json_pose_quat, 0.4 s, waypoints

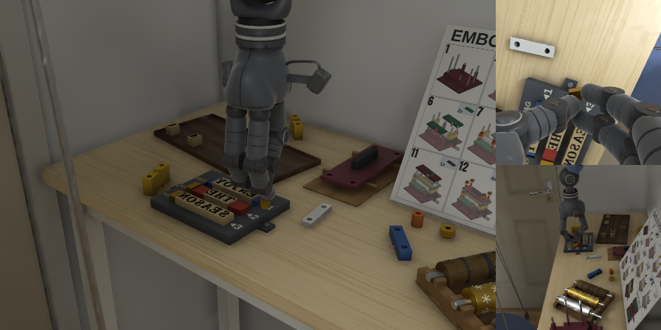R 493 -181 81, -2 0 -100, -99 14 2, 0, tips 0 -9 176, 15 12 179, -15 5 176. Base. Camera -155 -378 423, 86 28 -43, 31 -95 -2
{"arm": {"position": [0.493, -0.181, 0.081], "rotation": [0.007, 0.655, -0.756, -0.007], "gripper": 0.000, "thumb": [0.000, -0.009, 0.176], "index": [0.015, 0.012, 0.179], "middle": [-0.015, 0.005, 0.176]}, "base": [0.000, 0.000, 0.000]}

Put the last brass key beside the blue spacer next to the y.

{"arm": {"position": [0.562, -0.096, 0.082], "rotation": [0.001, 0.516, -0.857, -0.008], "thumb": [0.000, -0.001, 0.172], "index": [0.015, 0.002, 0.176], "middle": [-0.015, 0.004, 0.176]}}
